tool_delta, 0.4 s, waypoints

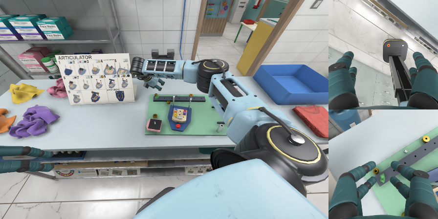R -41 452 574, 32 82 47, 84 -1 -55, 28, tips 19 -22 131, 19 23 131, -19 22 131, -19 -22 131. L -343 300 51, 0 100 0, 84 0 55, 112, tips 19 66 131, 19 -66 131, -19 -66 131, -19 66 131. Base. Head -33 50. Camera 574, 0 76 65, 100 0 0

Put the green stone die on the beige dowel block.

R459496559503502498499i500500500r500501500 L500500500 B500500500
